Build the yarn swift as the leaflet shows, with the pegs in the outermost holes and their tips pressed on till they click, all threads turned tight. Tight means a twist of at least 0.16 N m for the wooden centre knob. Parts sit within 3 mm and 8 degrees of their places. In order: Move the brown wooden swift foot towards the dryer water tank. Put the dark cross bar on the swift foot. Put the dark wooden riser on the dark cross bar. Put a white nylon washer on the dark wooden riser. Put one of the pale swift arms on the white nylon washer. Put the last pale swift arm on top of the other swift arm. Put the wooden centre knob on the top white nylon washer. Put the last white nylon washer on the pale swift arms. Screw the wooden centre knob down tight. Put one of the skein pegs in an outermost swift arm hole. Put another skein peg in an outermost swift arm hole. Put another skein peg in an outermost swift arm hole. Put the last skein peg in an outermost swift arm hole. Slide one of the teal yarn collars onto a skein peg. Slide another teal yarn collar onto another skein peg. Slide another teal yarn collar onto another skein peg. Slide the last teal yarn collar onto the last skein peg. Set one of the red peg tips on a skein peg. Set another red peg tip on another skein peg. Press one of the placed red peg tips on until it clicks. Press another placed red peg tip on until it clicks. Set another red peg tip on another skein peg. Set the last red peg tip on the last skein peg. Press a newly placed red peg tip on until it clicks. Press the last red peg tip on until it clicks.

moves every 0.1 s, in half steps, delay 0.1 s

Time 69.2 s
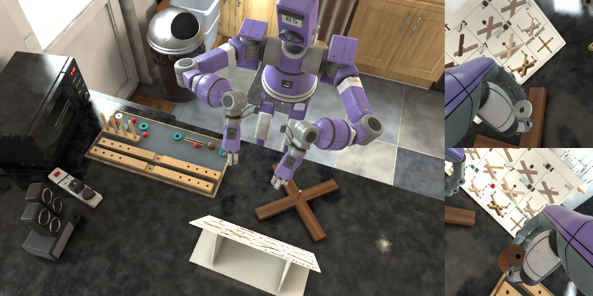C555 R517788438500600500489500401033t515523624i524571625m506571625r490543555e469758517 L561799419500600500553500585027t516476624i524434625m507434625r490458557e642775463

B499509528
B500505515
Lt499492498
hold
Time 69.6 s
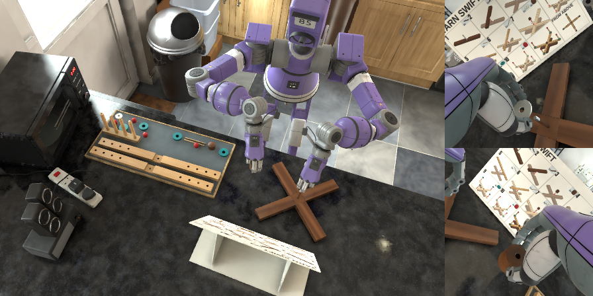C555 R533788432500600500498500400033t515523624i524571625m506571625r490543555e479758505 L579799418500600500545500589027t516476624i524434625m507434625r490458557e655775468

hold
hold
hold
hold
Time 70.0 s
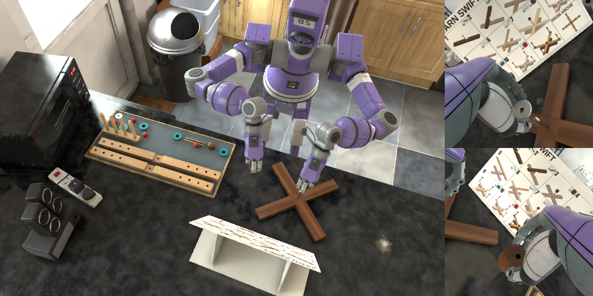C555 R533788432500600500498500400033t515523624i524571625m506571625r490543555e478759506 L578799417500600500545500589027t515476624i524434625m507434625r490458557e655775468

hold
R512504496 L511492502
R529508492 L527484503500498500500
R551512485 L547472503500496500500
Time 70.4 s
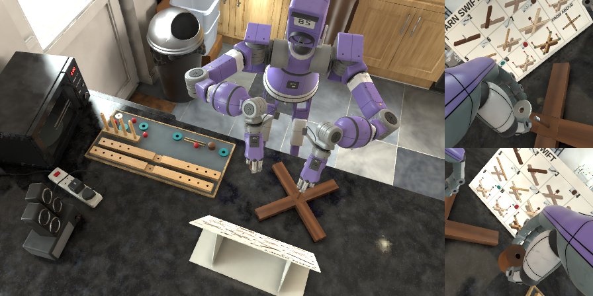C555 R534789432500600500499500400033t515523624i524571625m506571625r490543555e479759505 L579799418500600500545500589027t515476624i524434625m507434625r490458557e656775468

R570516477500502500500 L565462505500494500500
R580520474 L574456506500494500500
R584522474t499510498e562500453 L576454507502494499500
R586522472498502501500 L576452507503492500500
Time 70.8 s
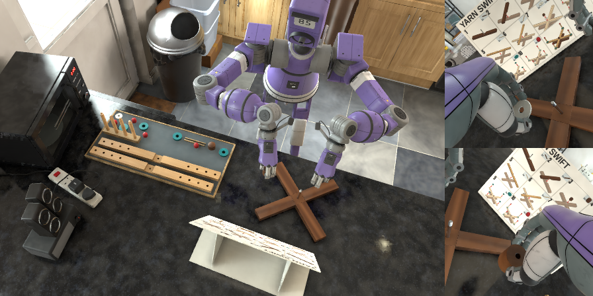C555 R548792427500600501498501400033t515523624i524571625m506571625r490543555e489760496 L592791419500600499541500591027t515476624i524434625m507434625r490458557e665772472

R582520473 L575454508501492502500
R584522474 L575454508500494500500
R580522474499502498500 L566458506502496499500
R568524478 L551468505502496499500e528480519
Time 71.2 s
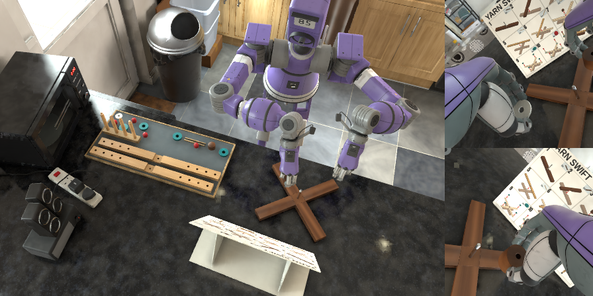C555 R567797422499600500497500400033t514523624i524571625m506571625r490543555e504761487 L609781421500600500536500593027t515476624i524434625m507434625r490458557e675768477

R552524483 L532480504500496500500
R530520491t501510498e527502493 L516490501
R513516498
R502508499
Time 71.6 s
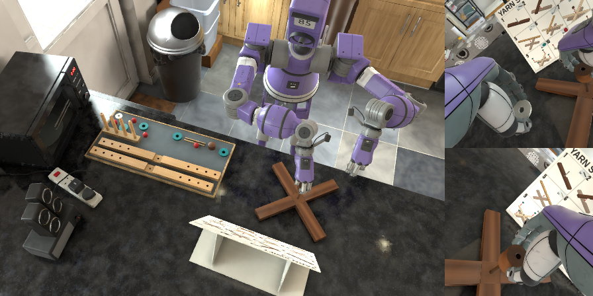C555 R579802418500600500496500400033t514523624i524571625m506571625r490543555e516762483 L617776421500600500534500594027t515476624i524434625m507434625r490458557e680765480

hold
hold
hold
Lt501492499
R500504500
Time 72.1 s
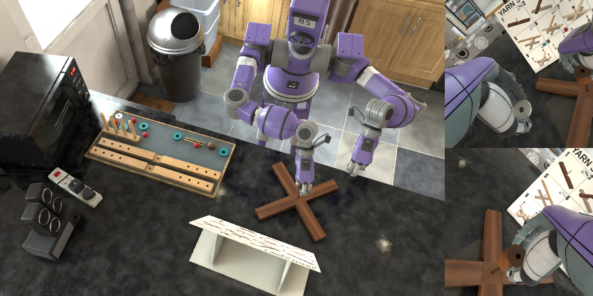C555 R579803418500600500496500400033t515523624i524571625m506571625r490543555e516763483 L617776421500600500534500594027t515476624i524434625m507434625r490458557e680765480

R500506500
R500508500
R499508498
R499508498
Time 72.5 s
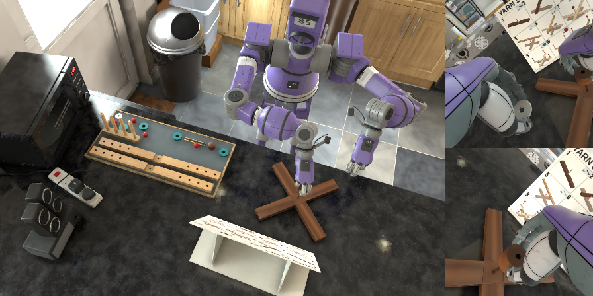C555 R579805418500600500496500400033t515523624i524571625m506571625r490543555e516763483 L617776421500600500534500594027t516476624i524434625m507434625r490458557e680765480

R500506500t502510498
R501506502
R500506500
R500504500
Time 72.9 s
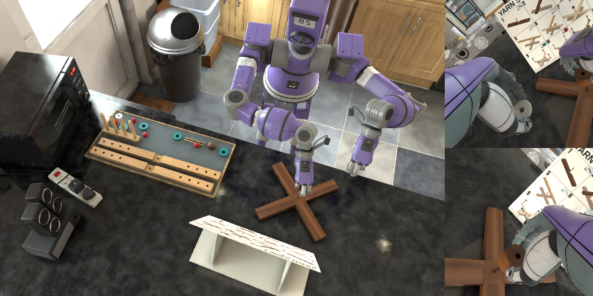C555 R579806418500600500496500400033t516523624i524571625m506570625r490543555e516764483 L617776421500600500534500594027t516476624i524434625m507434625r490458557e680765480

hold
hold
R500510500
R500524500
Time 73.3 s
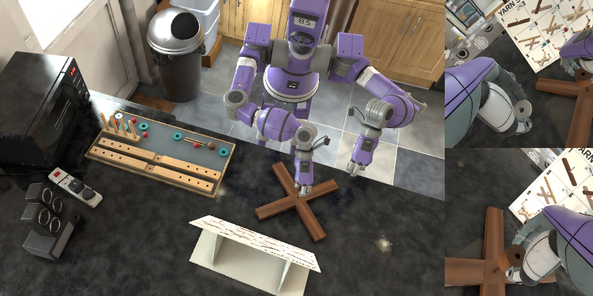C555 R579807417500600500496500400033t516523624i524571625m506570625r490543555e516765483 L617776421500600500534500594027t516476624i524434625m507434625r490458557e680765480

R500542500
R500554500
R500554500
R501548502
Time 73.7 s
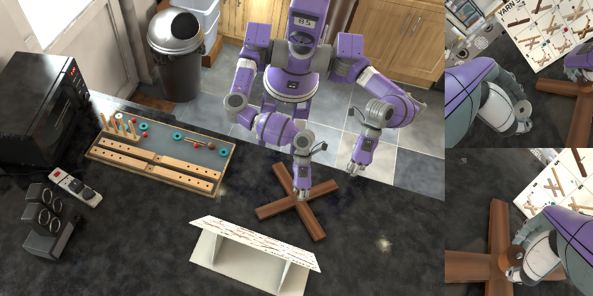C555 R579817418500600500496500400033t516523624i524571625m506570625r490543555e515770483 L617776421500600500534500594027t516476624i524434625m507434625r490458557e680765480

R501532502
R500518500
hold
hold
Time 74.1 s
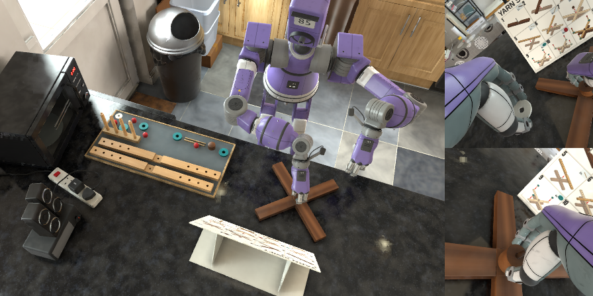C555 R579823418500600500496500400033t516523624i524571625m506570625r490543555e516774484 L617776421500600500534500594027t516476624i524434625m507434625r490458557e680765480

hold
Rt500505499i500497499m500497499
Rt500499500i500499500m500499500
Ri500501500m500501500
Rt500499500i500502500m500502500
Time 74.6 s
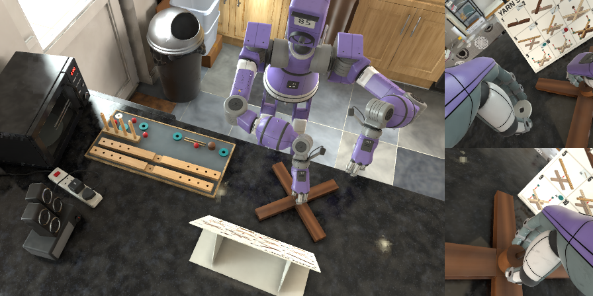C555 R579823418500600500496500400034t516522624i524571625m506571625r490543555e516774484 L617776421500600500534500594027t516476624i524434625m507434625r490458557e680765480

Rt500498500i500503500m500503500
Rt500497500i500503500m500503500
Rt500494500i500506500m500507500r500498504
Rr500497506
Ri500504500r500498508
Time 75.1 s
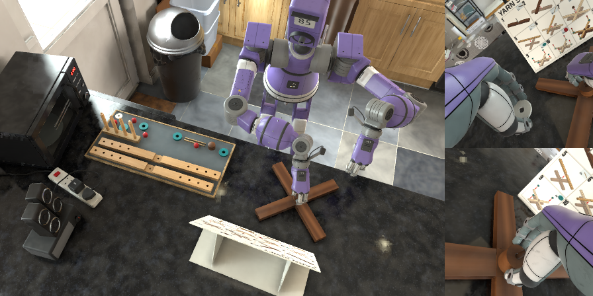C555 R579823418500600500496500400042t515518624i524575625m506575625r490543556e516774484 L617776421500600500534500594027t516476624i524434625m507434625r490458557e680765481

hold
Rr500500504
Rt500499500r500500503
hold
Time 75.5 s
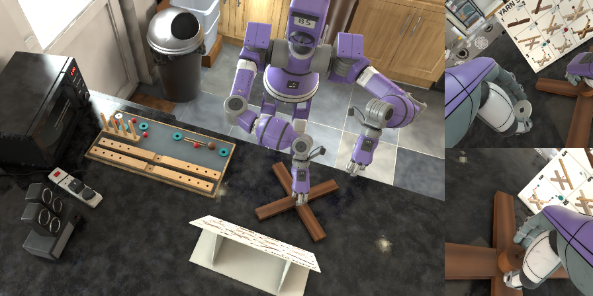C555 R579823418500600500496500400050t515515624i524579625m506580625r490541564e516774484 L617776421500600500534500594027t516476624i524434625m507434625r490458557e680765480

hold
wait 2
R500496500e499490498
R500486500
R497468502 L493504500
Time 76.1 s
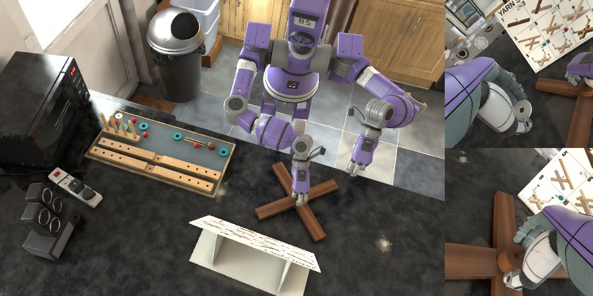C555 R579822418500600500496500400050t515514624i524579625m506580625r490541566e516773483 L617776421500600500534500594027t516476624i524434625m507434625r490458557e680765480

R492448503 L482512498500502500500
R476438508 L468526496500504500500
R456436517 L449540495500504500500
R434442525500498500500e439468522 L436550494500504500500
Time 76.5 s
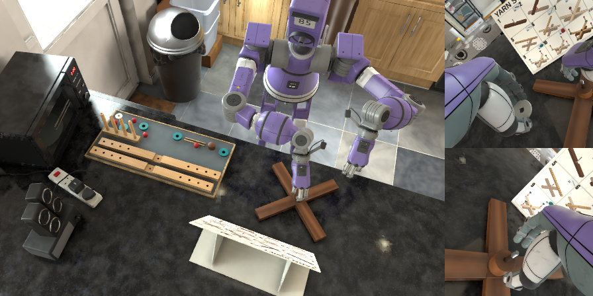C555 R577812419500600500496500400050t515514624i524579625m506580625r490541566e513768484 L613779421500600500536500593027t516476624i524434625m507434625r490458557e678766479

R418448530e423470533 L429554494500506500500
R409458534503498500500 L429558494500508500500
R407468535503498500500 L429558494500508500500
R404482535 L429558494500506500500
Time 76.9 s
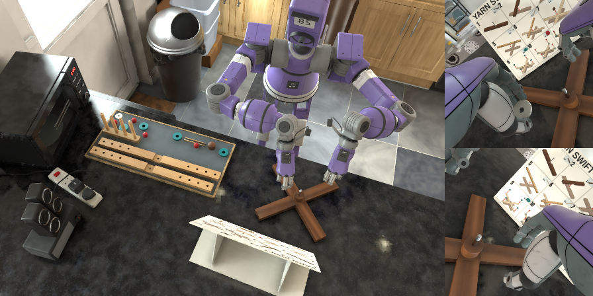C555 R562802424500600499497499400050t515514624i524579625m506580625r490541566e497762491 L600789420500600501539500592027t516476624i524434625m507434625r490458557e670771474

R404502535500498500500 L431556493498506501500
R405516536500496500500e426506568 L436556494498506501500
R409520534 L448550496500504500500
R424518528 L466538497500502500500
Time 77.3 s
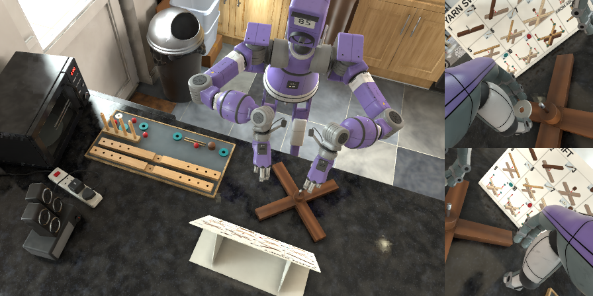C555 R539800433500600499499499400050t515514624i524579625m506580625r490541566e480763504 L584803418500600500544500590027t516476624i524434625m507434625r490458557e660778470

R448512520 L484526499
R469508512 L496516498
L499506498
hold
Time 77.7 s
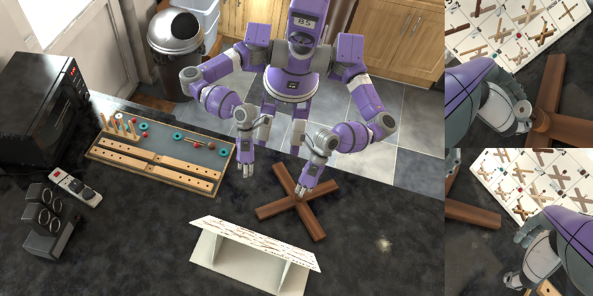C555 R526803437500600499500499400050t515514624i524579625m506580625r490541566e472765514 L579809418500600501545499589027t516476624i524434625m507434625r490458557e656781470

hold
hold
L501502502
L501506502
R500500500500498500500 L500508500
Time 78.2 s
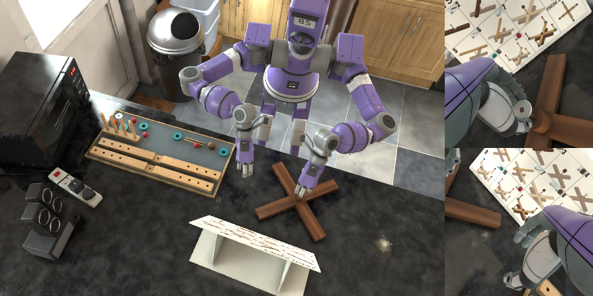C555 R526803437500600500499500400050t515514624i524579625m506580625r490541566e472765514 L579810418500600500545500589027t516476624i524434625m507434625r490458557e656781470

L499508498
L499508498
L500510500
L500510500
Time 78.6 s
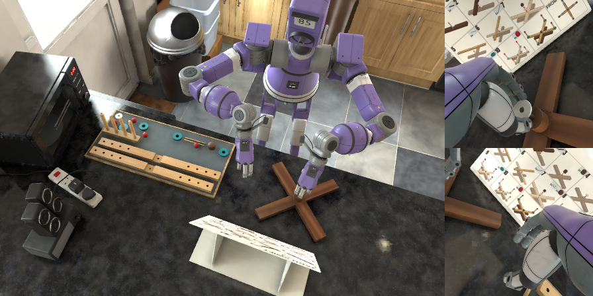C555 R526803437500600500500500400050t515514624i524579625m506580625r490541566e472765514 L578811417500600500545500589027t516476624i524434625m507434625r490458557e656782470

hold
Lt501492498i499505499m500503499
Lt500495499i499504500m500501500r500500501
Lt500496499r500500502
